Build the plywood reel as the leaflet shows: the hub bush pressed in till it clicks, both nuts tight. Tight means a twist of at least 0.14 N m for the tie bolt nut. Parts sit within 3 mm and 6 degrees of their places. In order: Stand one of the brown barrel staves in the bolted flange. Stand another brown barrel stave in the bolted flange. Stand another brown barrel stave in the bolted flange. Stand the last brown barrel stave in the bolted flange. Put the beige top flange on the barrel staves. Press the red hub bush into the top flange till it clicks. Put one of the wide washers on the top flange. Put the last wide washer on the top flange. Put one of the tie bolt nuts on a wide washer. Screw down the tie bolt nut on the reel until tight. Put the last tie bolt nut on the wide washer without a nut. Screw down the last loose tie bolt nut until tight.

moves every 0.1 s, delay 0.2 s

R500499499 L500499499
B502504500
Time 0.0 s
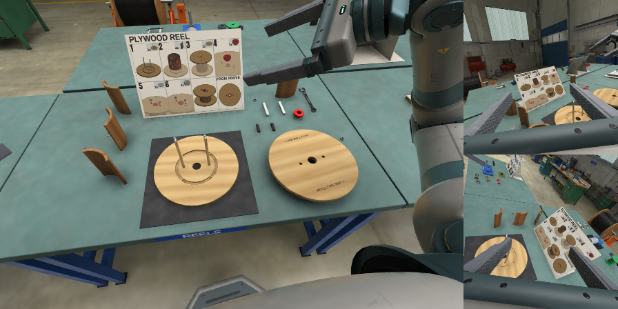C552 R515553354426550545535472589128e620583332 L399563309544507590590495456128e379638222

B508515500
L499500499 B515529500
B522541500
B526549500
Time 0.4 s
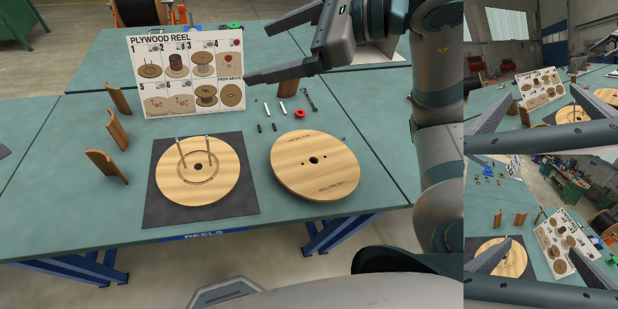C552 R515553355426549545535472589128e617583333 L399562309544507590590496456128e376638223

B527552500
B525549500
B521541501
B515529501
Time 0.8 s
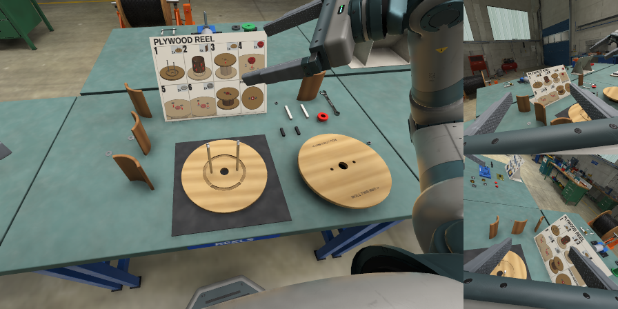C552 R515553355426550545535472589128e621583332 L400563309544507590590494456128e380638222

B507514500
hold
hold
hold
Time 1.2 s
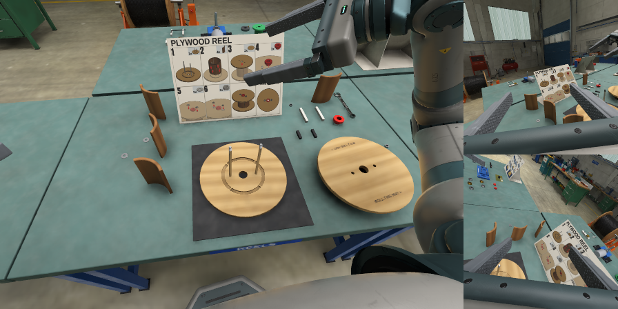C552 R516553354426550545535472589128e622583331 L400563309544507589590495456128e380638222

hold
hold
hold
hold
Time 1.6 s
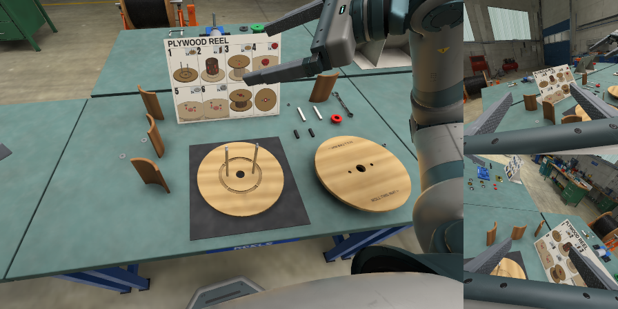C552 R515553355426550545535472589128e620583332 L399563309544507590590495456128e379638222

hold
hold
hold
hold
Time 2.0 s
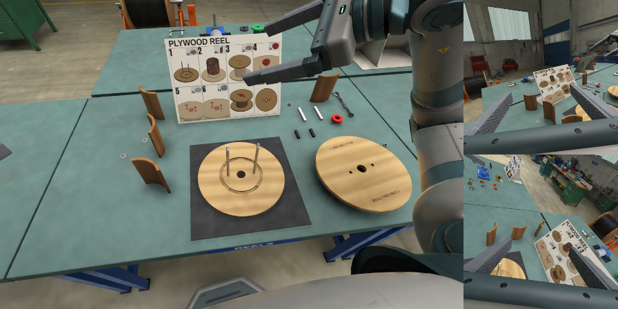C552 R515553355426550545535472589128e620583332 L399563309544507590590495456128e379638222

R504499510500503500500
R509499522499506500500
R517500532498513500500
R523501536497519500500
R527504539497523500500
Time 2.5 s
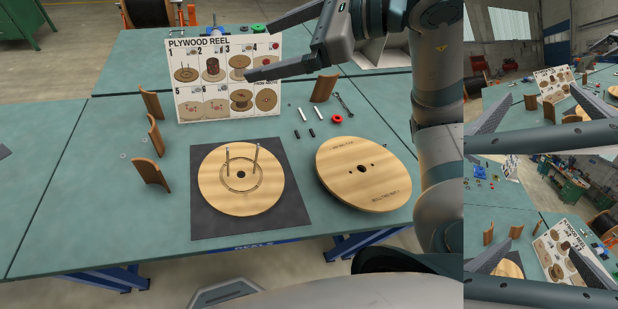C552 R517553360428550548540473588128e620583332 L399563309544507590590495456128e379638222

R529506541497525500500
R530510540496526500500
R530513537496527500490
R530514532496527500500
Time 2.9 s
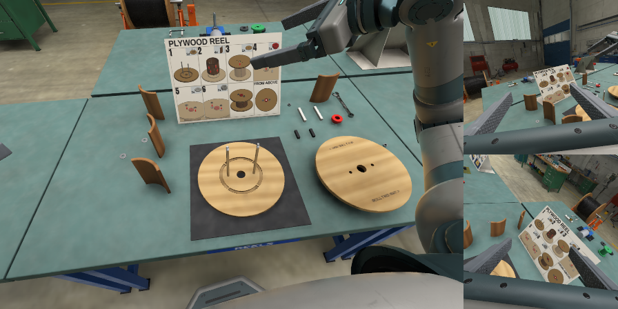C552 R525555372442552562560476576128e621582331 L399563309544507590590495456128e379638222

R530516528496527500494
R529517524497527501500e503493500
R529518521497527501494e507485499
R529518519497527501500e512477498
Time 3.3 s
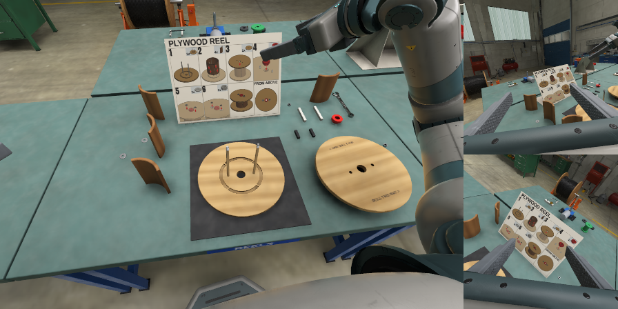C552 R534560382461555574579479557112e621581332 L399563309544507590590495456128e379638222

R530518518497527501493e512475499
R530519519497527502500e511475499
R530520521497526502494e508476500
R530521523497526502500e504477502
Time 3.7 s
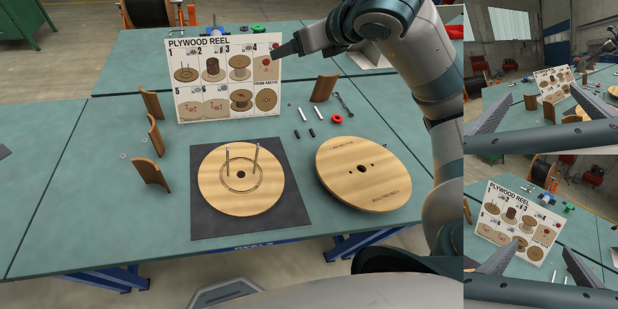C552 R543566388483558580593482533099e625574331 L399563309544507590590495456128e379638222

R529521524497526503494e500478504
R529521525497527503500e496479507
R529521525497527503494e495480508
R529521525498527503500e493480509
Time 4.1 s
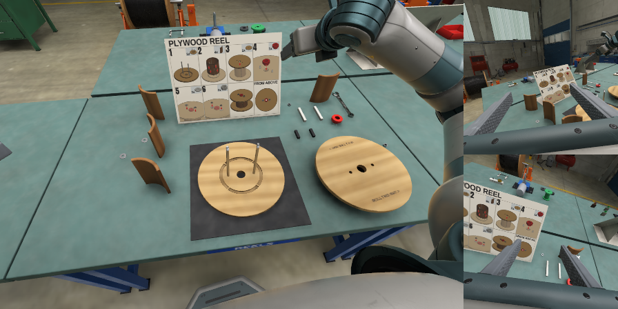C552 R552573396504560580599486506087e626568332 L399563309544507590590495456128e379638222

R529521525498526503493e491481509
R528521524498526503500e490481510
R528521524498526503494e488482511
R528522523499527503500e486481512
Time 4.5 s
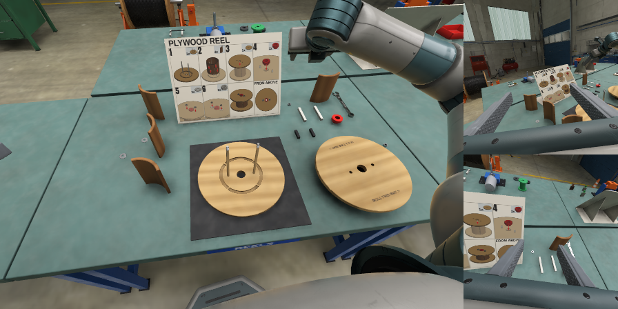C552 R561580404524563574597489478074e624561334 L399563309544507590590495456128e379638222

R527522523499527504500e485481512
R527521523499527504500e483479513
R527521523499526504500e482480513
R526521523500526503500e479480514 Le499500501
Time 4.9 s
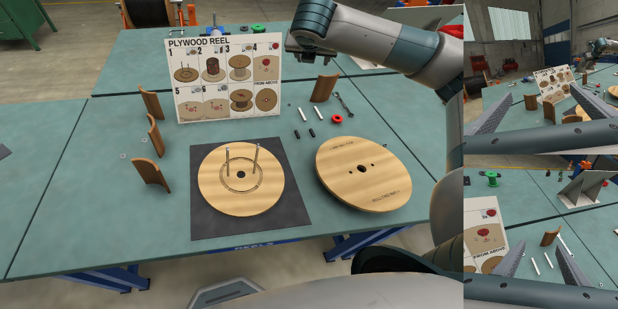C552 R569587412541565563587492451068e620556338 L399563309544507590590495456128e379638222

R526520523500526503492e477481514
R526520522500526504500e476482514
R526520522501526504500e473487515
R526520522501527504500
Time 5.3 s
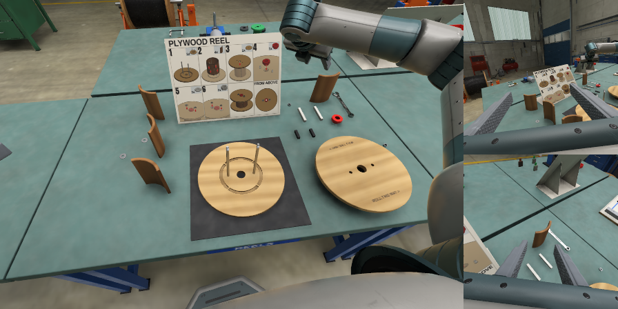C552 R578594419555567549570494429060e613550342 L399563309544507590590495456128e379638222

R525520522501526504500
R525519523501526504500
R524519522502526504500
R523519522502525503500
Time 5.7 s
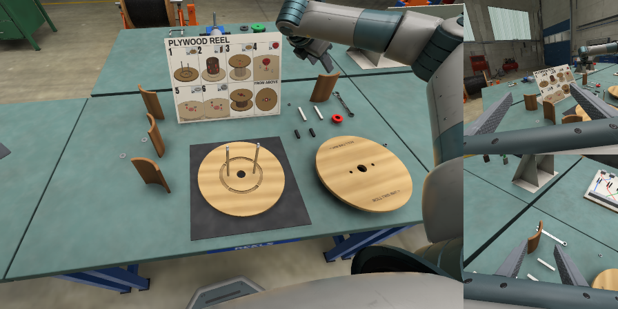C552 R586600426564570532547497412060e605548346 L399562309544507590590495456128e378637222

R521517519502523503500
R515512513501516502500
R509506507501509501500
hold
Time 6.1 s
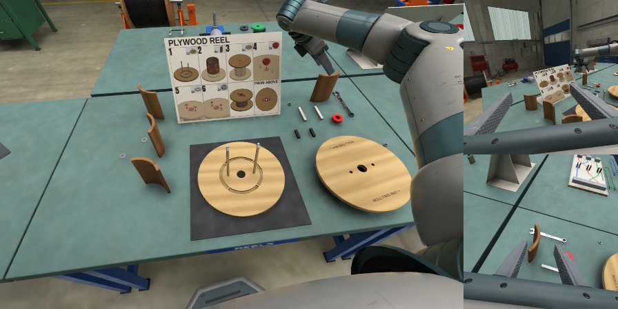C552 R592605433568572516524499403060e594552351 L399562309544507590590495456128e378637222

R501500500
hold
hold
hold
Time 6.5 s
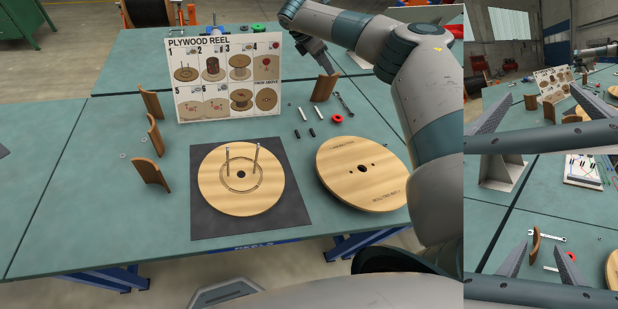C552 R593606434568572514521500402060e592552351 L399562309544507590590495456128e378637222

hold
R500498498
hold
hold
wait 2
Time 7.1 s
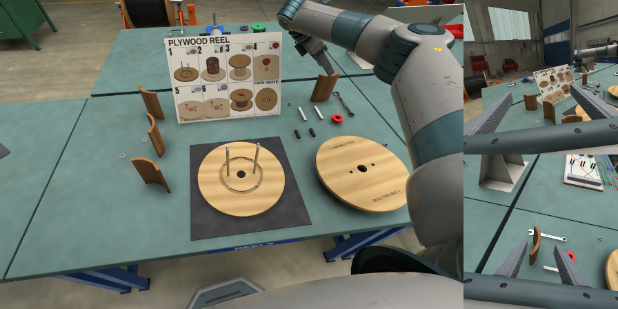C552 R593606434568572515521500402060e592552351 L399562309544507590590495456128e378637222

R507507501500500500488
R514514504500500500475
R521522506
R523524508
R521522507
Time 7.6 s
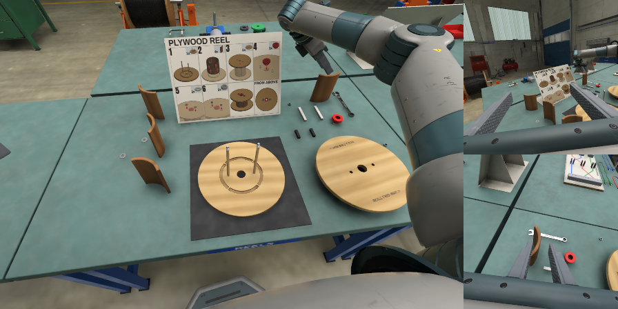C552 R595608434568572514521500402035e593554351 L399562309544507590590495456128e378637222

R518518505
R515515503
R514513502
R510509500
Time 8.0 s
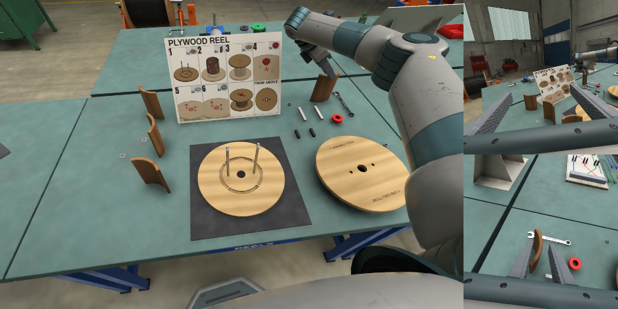C552 R601615437568572514521500402035e593557351 L399562309544507590590495456128e378637222

R506505500
hold
hold
hold
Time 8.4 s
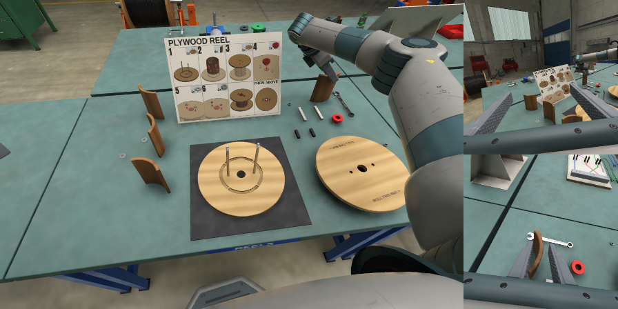C552 R604618437568572514521500402035e594559350 L399562309544507590590495456128e378637222

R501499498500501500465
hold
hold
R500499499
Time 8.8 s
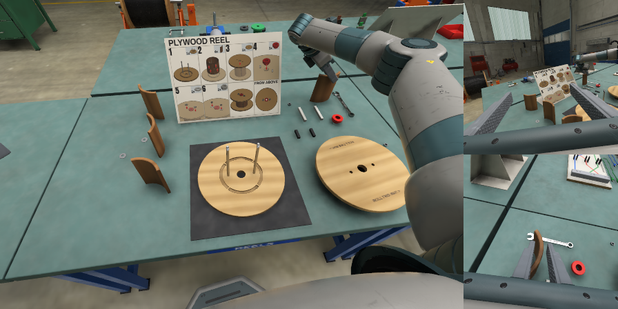C552 R604619437568572514520500402012e594559351 L399562309544507590590495456128e378637222

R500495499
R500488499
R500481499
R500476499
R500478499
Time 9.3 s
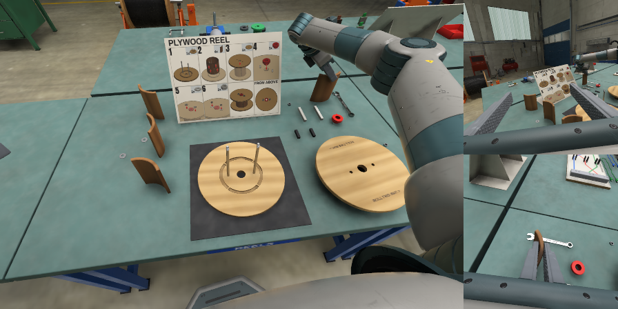C552 R604617437568572514520500402012e594558351 L399562309544507590590495456128e378637222

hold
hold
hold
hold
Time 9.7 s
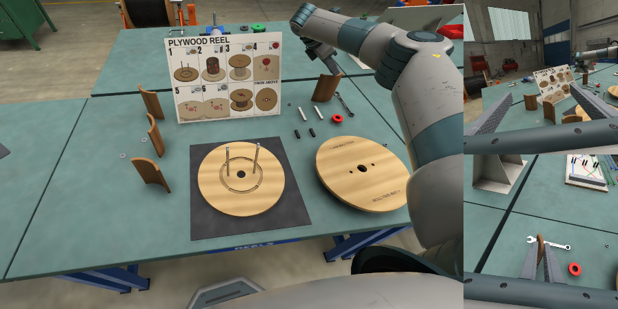C552 R604611437568572514520500402000e594555351 L399562309544507590590495456128e378637222

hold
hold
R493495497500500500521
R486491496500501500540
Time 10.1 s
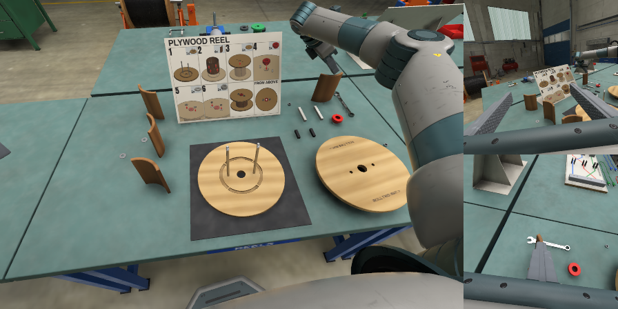C552 R604611437568572514520500402000e594555351 L399562309544507590590495456128e378637222

R479488495500504500540
R477488495500506500514
R481493495500508500500
R490500496500507500500
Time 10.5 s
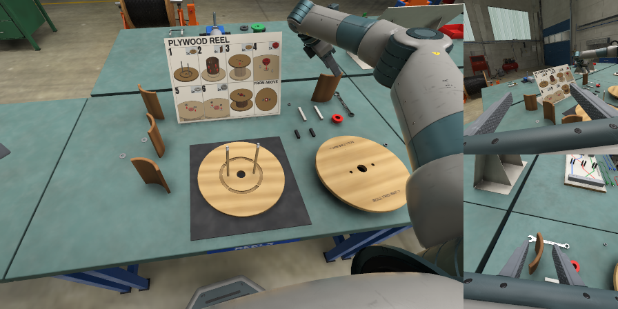C552 R600609437568572512518500402055e590554352 L399562309544507590590495456128e378637222

R504511497
R517520499501503500481
R522523500
R521521501
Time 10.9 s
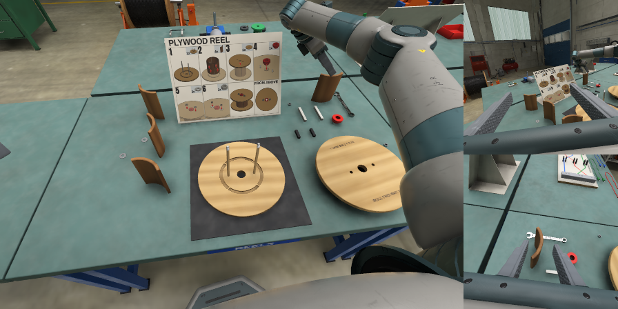C552 R598609436569572508511500401054e587555353 L399562309544507590590495456128e379637222

R518517501
R516515500
R512510500
hold
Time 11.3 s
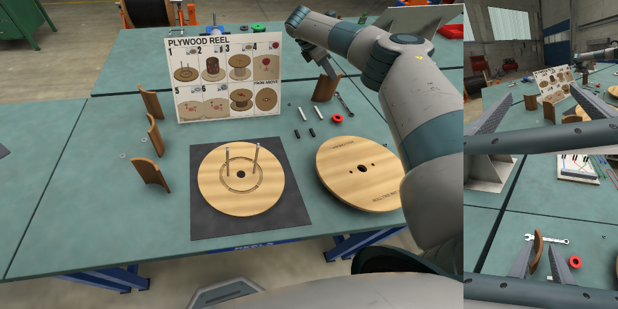C552 R604616437569572507510500401035e588559352 L399562309544507590590495456128e378637222

hold
hold
R500499498500500500465
hold
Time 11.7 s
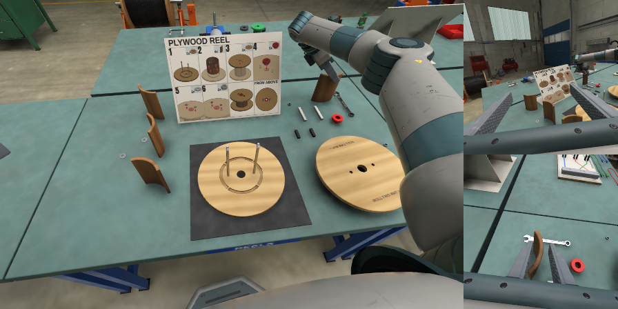C552 R606618437569572508510500401035e589559352 L399562309544507590590495456128e378637222

hold
hold
R500498499
R500492499
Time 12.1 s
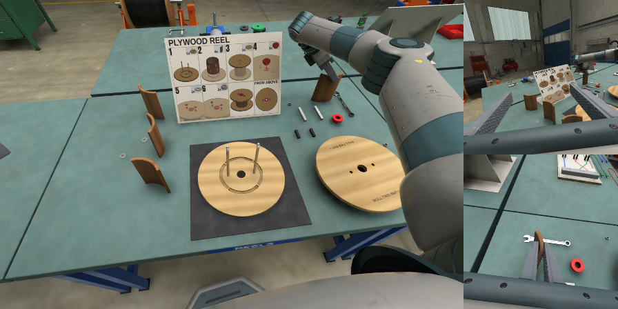C552 R606618437569572507510500401011e589559352 L399562309544507590590495456128e378637222

R500485499
R500478499
R500476498
R500481498
hold
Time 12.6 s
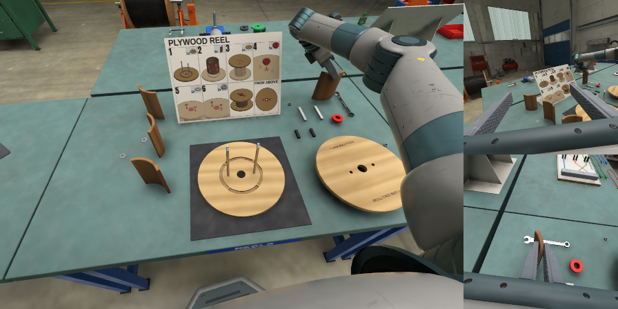C552 R606614437569572508510500401011e589557352 L399562309544507590590495456128e378637222

hold
hold
hold
R493494495500492500500
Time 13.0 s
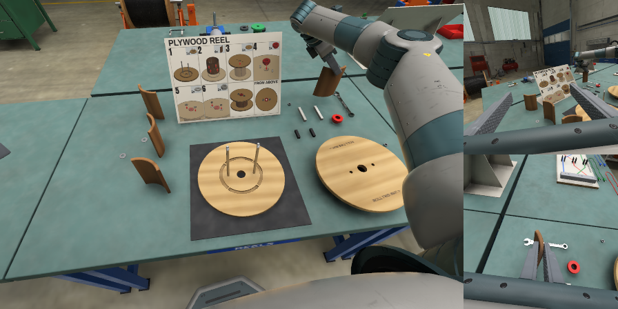C552 R606611437569572507510500401011e590556352 L399562309544507590590495456128e378637222

R486490490500485500500
R480486485500478501500
R477485482500475501500
R474486481499474501500
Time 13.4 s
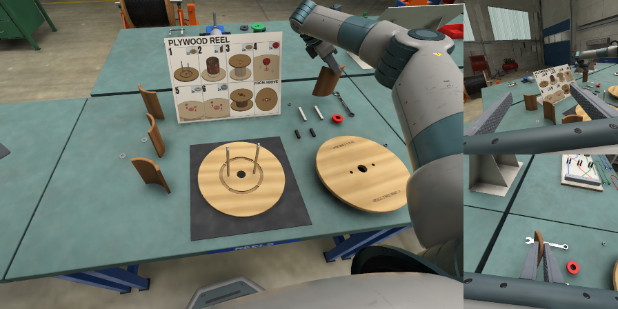C552 R603609435568572516522501403011e598554349 L399562308544507590590495456128e378637221

R472487481499474501500
R471489481499474501500e532490482
R470489481499473501500
R470491480499473500500
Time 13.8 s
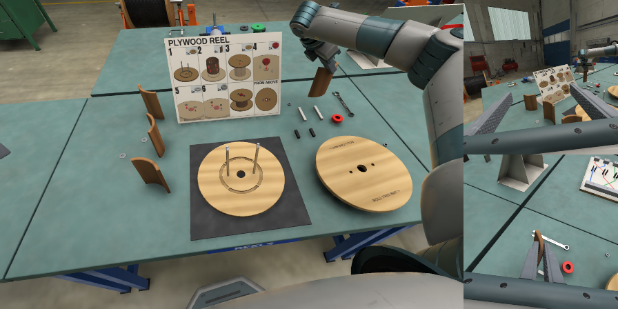C552 R594605430561572534548501412011e610552343 L399562309544507590590495456128e378637222

R469492479499473500500
R469493479499473500500
R469493479499473501500
R469493479499473501500
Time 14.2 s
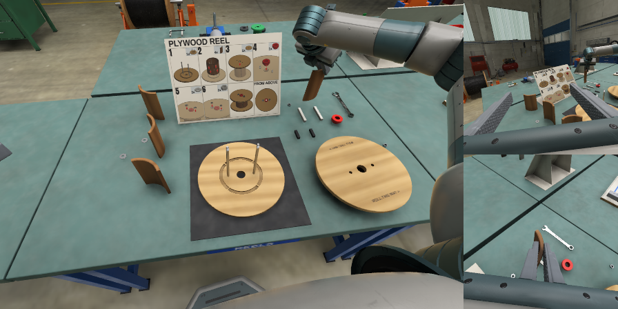C552 R585603424549572549571500430011e619550338 L399563309544507590590495456128e379638222

R469494478500473501500
R468494478500473500500
R468495477500473500500
R467496477499473500500
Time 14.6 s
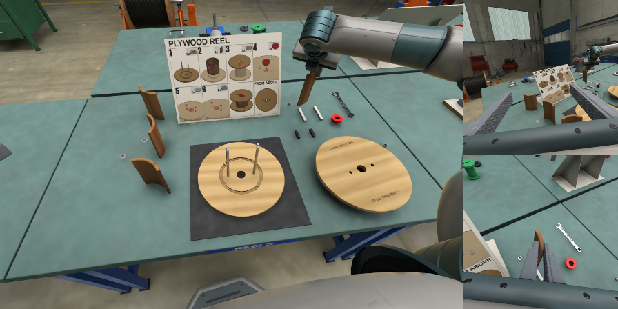C552 R575601418532573561588500453011e626550333 L399563309544507590590495456128e379638222

R467496477499473500500e517497485
R468497476499473501500e517496484
R468497476500473501500
R468497475500473501500
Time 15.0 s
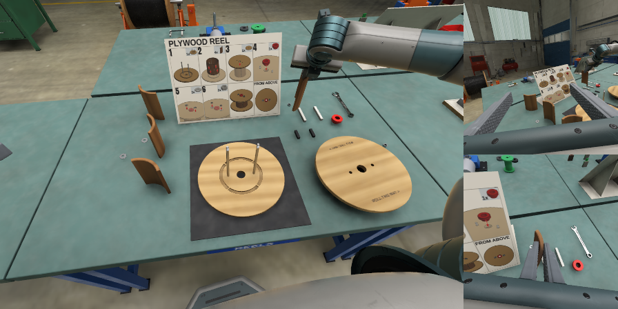C552 R565601411514573567598499480011e632549328 L399563309544507590590495456128e379638222

R467498475500472500500
R467498475500472500500
R467499474499472500500
R468499474499473500500
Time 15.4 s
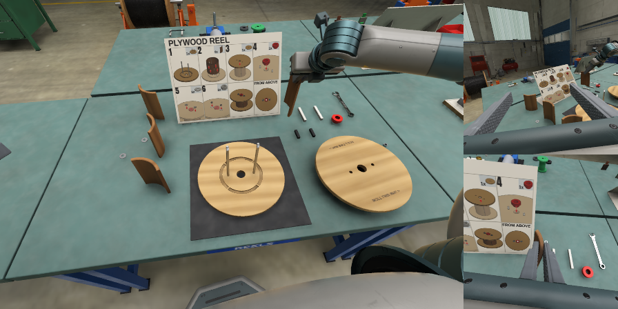C552 R555600404494573568600500509011e636549323 L399562309544507590590495456128e378637222

R468499474500473500500
R467500473500473500500e507498492
R468500473500473501500
R468501472500473500500
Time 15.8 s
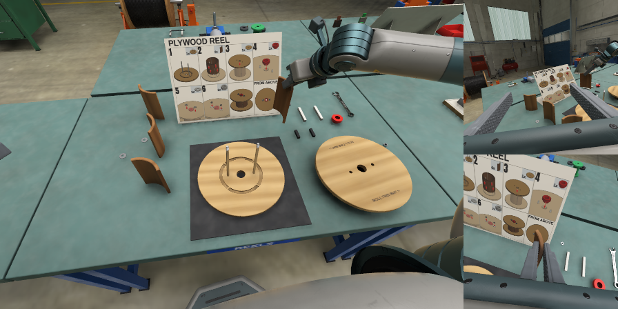C552 R545600397475573563593499537011e639549320 L399562309544507590590495456128e378638222

R468502472499473500500
R468502472500473500500
R469502472500473500500
R469503472500473501500
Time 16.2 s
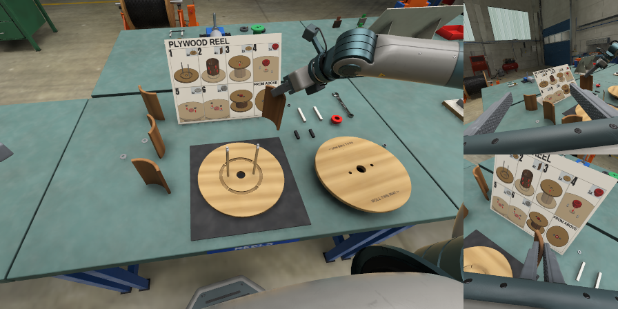C552 R535602389459574553579499562011e641550319 L399563309544507590590495456128e379638222

R470503471500473500500
R470504471499473500500
R470505471500473500500e491499509
R471506471500473500500e490500511
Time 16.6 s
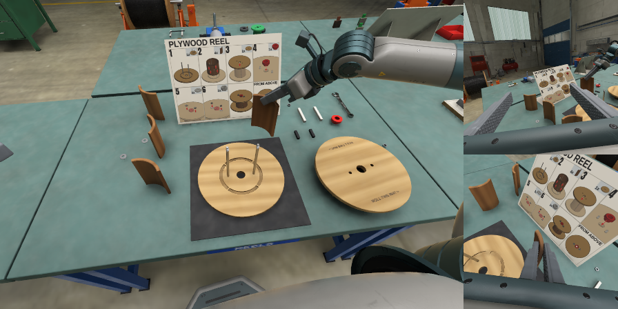C552 R526603380445574539558499582011e640550319 L399563309544507590590495456128e379638222

R471507471500473500500e488500513
R472507471500473500500e487502514
R473509471500472500500e483504517
R473510471500472500500e482506518
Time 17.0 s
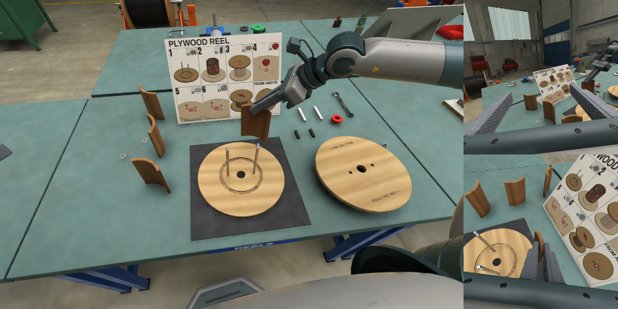C552 R517605372437574522532499595011e637550323 L399563309544507590590495456128e379638222

R474511472500473500500e480507520
R475512472500474500500
R478512474500476500500
R484508481500482500500
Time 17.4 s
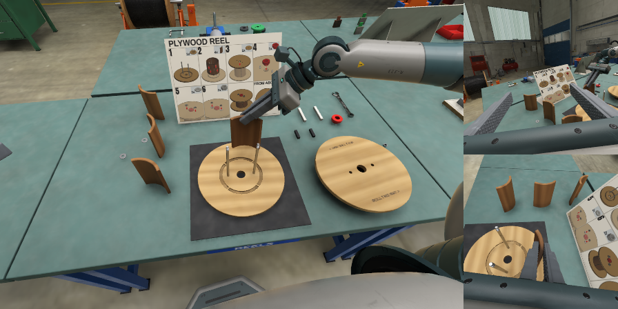C552 R508609363433574503503499600011e631551328 L399563309544507590590495456128e379638222

hold
hold
hold
hold
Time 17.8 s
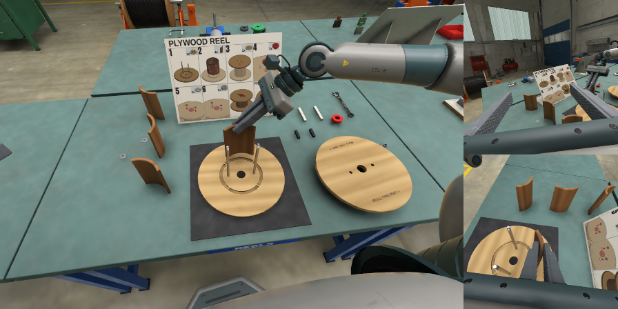C552 R504611359434574492488500599011e628553332 L399563309544507590590495456128e379638222

hold
R500502495
R500505492500499500500
R501507489
R501507489
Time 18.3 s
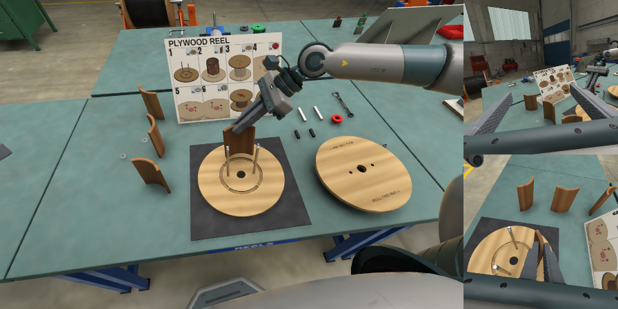C552 R504611358434574492488500599011e628553332 L399563309544507590590495456128e379638222

R501506492
R500505495
R500505498
R500504499
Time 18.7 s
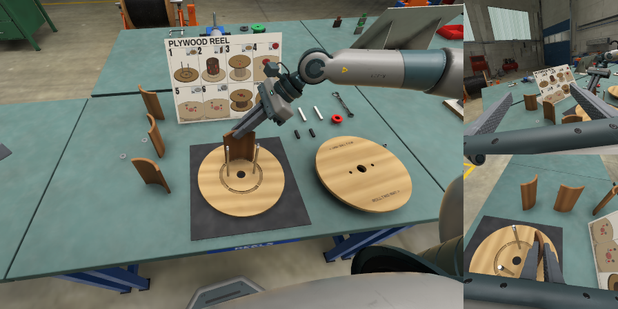C552 R504614356434574492487500599011e628555331 L399563309544507590590495456128e379638222

R499503499
R498502498
R497501498500500501500
hold
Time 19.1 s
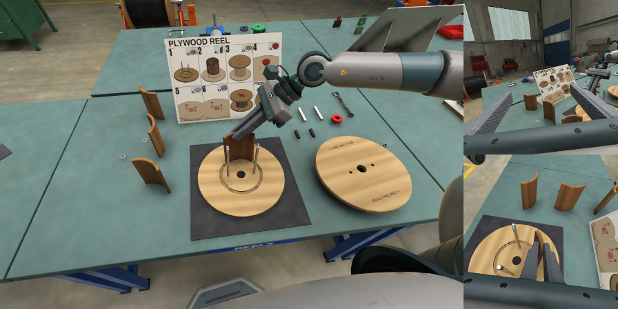C552 R504615356434574492487499599011e628555331 L399563309544507590590495456128e379638222

R500500500500500503500
R503500500500500504500
R505501499
R505501499
